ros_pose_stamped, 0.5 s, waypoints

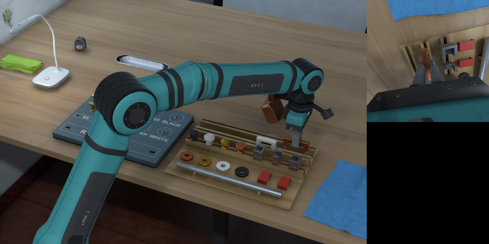R 670 -561 834, 0 0 -100, -99 16 0, 13. Camera -801 -661 1935, 78 24 -58, 28 -96 -2
pose: {position: {x: 0.6700, y: -0.5610, z: 0.8336}, orientation: {x: -0.646, y: 0.763, z: -0.001, w: 0.001}}
gripper: {position: 0.0130}

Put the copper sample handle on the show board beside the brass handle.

pose: {position: {x: 0.6743, y: -0.4556, z: 0.8851}, orientation: {x: -0.646, y: 0.763, z: -0.002, w: 0.001}}
gripper: {position: 0.0000}
